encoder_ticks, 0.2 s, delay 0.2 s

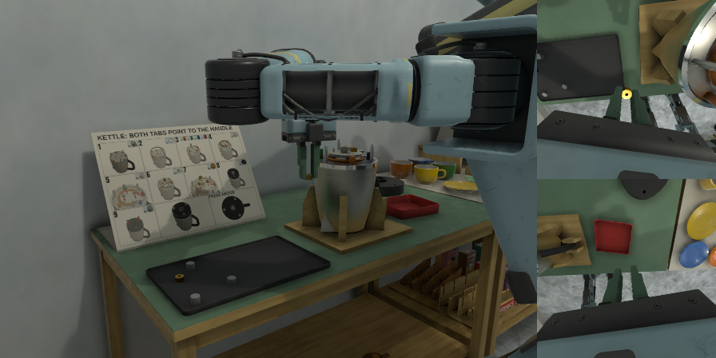R joints 129 69 -80 122 -74 106 -125, 393 -329 297, -1 0 -100, 1 -100 0, 16. L joints 116 42 -86 118 92 -93 47, 434 164 188, -1 -1 -100, -48 -88 1, 16. Torso joints 405. Base. Camera -159 874 395, 69 -68 -23, -70 -71 0
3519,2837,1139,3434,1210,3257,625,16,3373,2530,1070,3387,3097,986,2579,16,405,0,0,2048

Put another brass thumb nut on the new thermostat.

3519,2837,1138,3434,1209,3257,624,16,3464,2405,1108,3315,3196,934,2776,9,405,0,0,2048
